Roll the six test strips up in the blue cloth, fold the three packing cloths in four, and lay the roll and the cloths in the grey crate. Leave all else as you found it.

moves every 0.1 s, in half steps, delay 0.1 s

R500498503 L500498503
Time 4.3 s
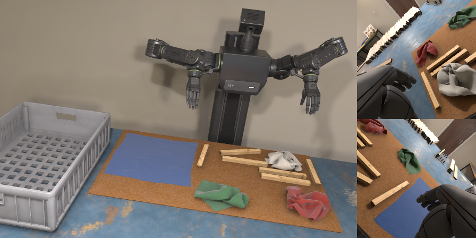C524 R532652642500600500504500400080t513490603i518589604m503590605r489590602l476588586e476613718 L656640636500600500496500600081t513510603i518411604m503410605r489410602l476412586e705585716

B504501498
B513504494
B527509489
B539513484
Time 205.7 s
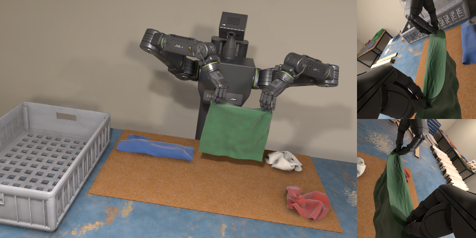C524 R552624585500600500571500430000t513531605i518542605m503541607r489539603l477540591e478588648 L599624582500600500581500558000t516461603i519450605m505460606r490462602l477460592e672602640

hold
hold
hold
hold
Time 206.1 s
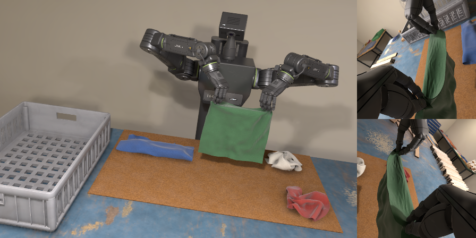C524 R552624585500600500571500430000t513531605i518542605m503541607r489539603l477540591e478588648 L599624582500600500581500558000t516461603i519450605m505460606r490462602l477460592e672602640

hold
hold
hold
hold
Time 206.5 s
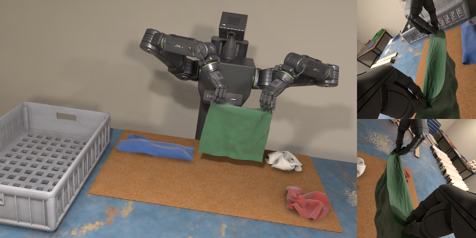C524 R552624585500600500571500430000t513531605i518542605m503541607r489539603l477540591e478588648 L599624582500600500581500558000t516461603i519450605m505460606r490462602l477460592e672602640

hold
hold
hold
hold
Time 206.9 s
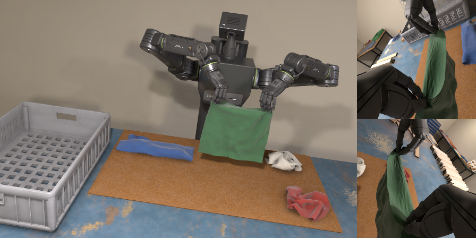C524 R552624585500600500571500430000t513531605i518542605m503541607r489539603l477540591e478588648 L599624582500600500581500558000t516461603i519450605m505460606r490462602l477460592e672602640

hold
hold
hold
hold
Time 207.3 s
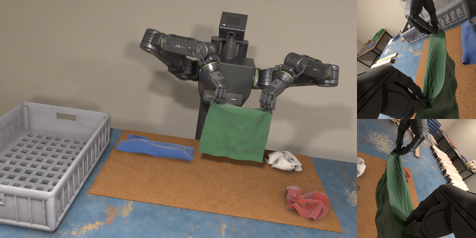C524 R552624585500600500571500430000t513531605i518542605m503541607r489539603l477540591e478588648 L599624582500600500581500558000t516461603i519450605m505460606r490462602l477460592e672602640

hold
hold
R499500504
R500508507 L501504506
R502520511 L502512511
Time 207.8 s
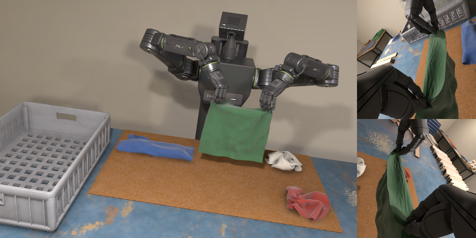C524 R552624586500600500571500430000t513531605i518542605m503541607r489539603l477540591e478588648 L599624582500600500581500558000t516461603i519450605m505460606r490462602l477460592e672602640

R502536518500502500500 L506522519498498499500
R504550522500504500500 L508530523498496499500
R505560521500506500500 L508538520500494500500
R505566513500506500500e498508496 L506542512500494500500
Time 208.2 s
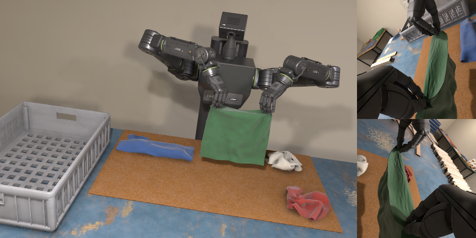C524 R553631588500600500570500429000t513531605i518542605m503541607r489539603l477540591e476589649 L600628584500600500580500559000t516461603i519450605m505460606r490462602l477460592e674604642

R503564492500506500500e506510487 L503546492500494500500
R498560472500506500500 L501546471500494500500
R496550453500506500500 L498544454500494500500
R495544445500508500500 L495542445500492500500
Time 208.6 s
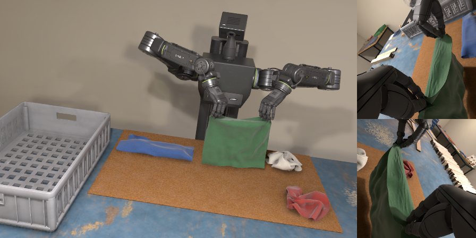C524 R554641586500600500568501426000t513531605i518542605m503541607r489539603l477540591e476590647 L600636582500600500578500562000t516461603i519450605m505460606r490462602l477460592e676607642

R494540442500508500500 L494540442500492500500e474504472
R493540444497508500500 L494538442498492499500e472506470
R493540444497506500500 L494540442498494499500e470510469
R495540445497506500500 L494540442498494499500e468518465
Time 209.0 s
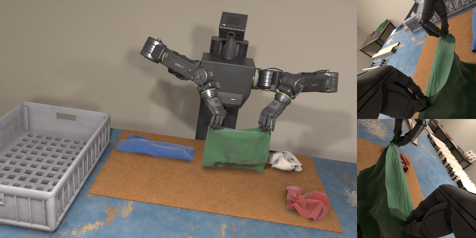C524 R553649576500600501564501423000t513531605i518542605m503541607r489539603l477540591e480595642 L599643572500600500575500566000t516461603i519450605m505460606r490462602l477460592e672608638

R495540445500506500500 L496542440500494500500e467518467
R495540445500508500500 L496542440499492502500
R494540447500508500500 L494542442497492500500
R494540447497508500500 L496542443497492500500
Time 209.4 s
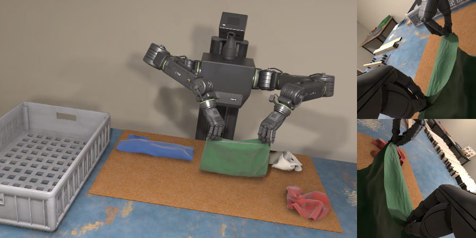C524 R552656566500600501561501421000t513531605i518542605m503541607r489539603l477540591e484600637 L599651561500600501573500569000t516461603i519450605m505460606r490462602l477460592e667611632

R495540448497508500500 L495542445498492499500
R494540449e531536473 L495544445
R496542450498506499500e536534474 L495544445498492499500
R495542452498508499500e536538474 L495544445498492499500
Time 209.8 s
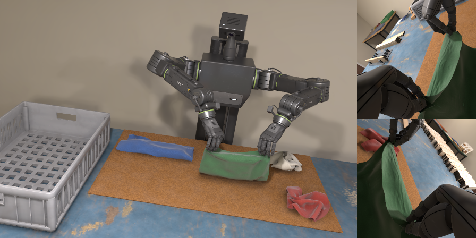C524 R551663556499600501558501419000t513531605i518542605m503541607r489539603l477540591e489606632 L598658551500600501570500571000t516461603i519450605m505460606r490462602l477460592e661615627

R495542452500508500500e537544475 L494544447498492499500
R496542453499508502500e539546476 L495546448497494500500
R494540457499508502500e539542479 L495542452499494502500
R496536460497508500500 L497540456499494502500
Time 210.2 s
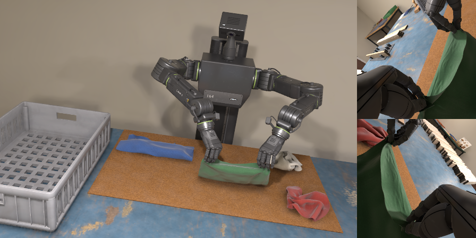C524 R550671548499600501555501416000t513531605i518542605m503541607r489539603l477540591e495613628 L597667542500600500567500574000t516461603i519450605m505460606r490462602l477460592e653619622

R496530468 L497532463498494499500
R497524473498504499500 L496526470498494499500
R498518482 L498518479
R498514486500504500500 L498514486
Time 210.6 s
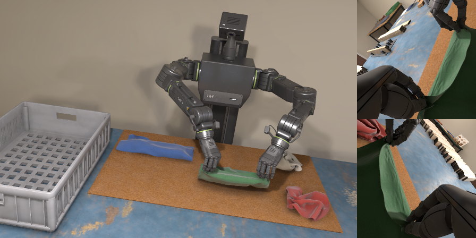C524 R550676542500600500552500415000t513531605i518542605m503541607r489539603l477540591e500619625 L596672535499600500564500577000t516461603i519450605m505460606r490462602l477460592e646624619

L497508493498498499500
L498502499
hold
hold
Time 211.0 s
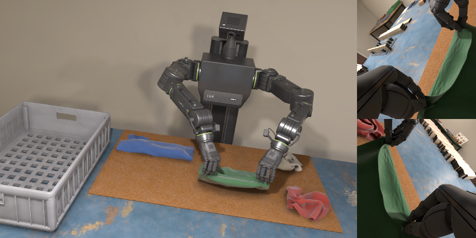C524 R550678540500600501551501414000t513531605i518542605m503541607r489539603l477540591e502621624 L596674533500600500564500577000t516461603i519450605m505460606r490462602l477460592e643626618

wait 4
L499496504
hold
hold
hold
R499500512498498499500 L501500513500502500500
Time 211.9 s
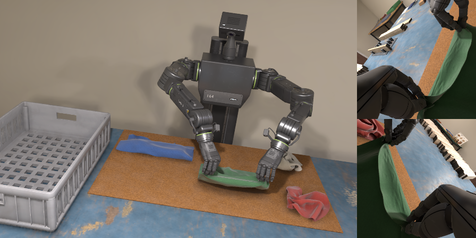C524 R550678540500600500551501414000t513531605i518542605m503541607r489539603l477540591e502621624 L596674533500600500563500577000t516461603i519450605m505460606r490462602l477460592e644625618

R501500523498496499500 L502500526500504500500
R502502536500494500500 L503502541500508500500
R502502546500490500500 L502502553500510500500e543492516
R503504548500490500500 L503504558500510500500e547488521
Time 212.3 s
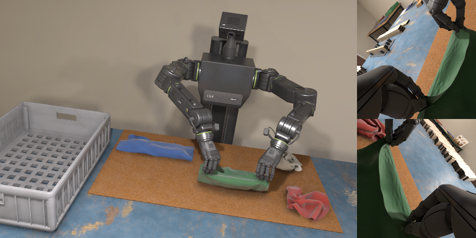C524 R550678543500600500553500415000t513531605i518542605m503541607r489539603l477540591e499620625 L596674537500600500566500575000t516461603i519450605m505460606r490462602l477460592e647625619

R503506551500490500500 L504508560500512500500
R503508548500490500500 L503510558502512501500
R501510547500488500500e476486510 L504514557502514501500
R502512546502488501500e479492509 L502518556502516501500
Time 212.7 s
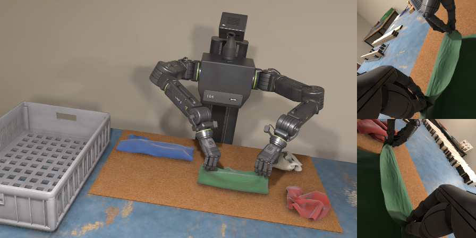C524 R551679551500600499558500418000t513531605i518542605m503541607r489539603l477540591e493617627 L597676547500600500571501571000t516461603i519450605m505460606r490462602l477460592e656623623

R502516546502488501500e479496509 L502520556500516500500
R503516544501488498500e480500508 L503524554501518498500
R503518544501486498500e481504506 L503524554501518498500
R502520543500486500500 L502526553500520500500
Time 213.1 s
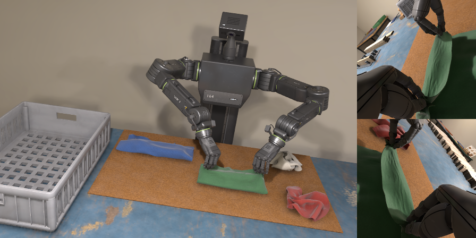C524 R551682559500600500564500423000t513531605i518542605m503541607r489539603l477540591e489615629 L598680556500600500577500564000t516461603i519450605m505460606r490462602l477460592e663624626

R502522543500488500500 L503528551500520500500
R501522540500488500500 L503530548500522500500
R502522538500488500500 L504532547502522501500
R501522533502490501500 L503528541502520501500
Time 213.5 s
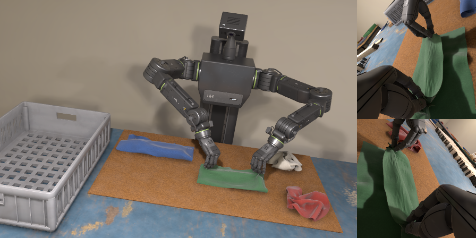C524 R552686565500600499569500428000t513532605i518542605m503541607r489538603l477540591e486615631 L598685564500600499584500554000t516461603i519450605m505460606r490462602l477460592e667627630

R502520528502492501500 L502526536502518501500
R501516523501492498500 L500520527500514500500
R500512517 L501516520501510498500
R499506512500496500500 L501508513501506498500
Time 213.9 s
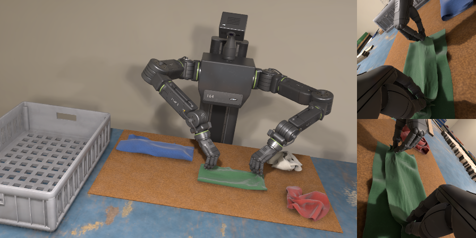C524 R552690570500600500573500432000t513532605i518542605m503541607r489538603l477540591e484616631 L599689570499600500589501545000t516461603i519450605m505460606r490462602l477460592e670630632

L500502507
hold
hold
R500504507 L500504507500504500500
R500510514 L499510512500508500500
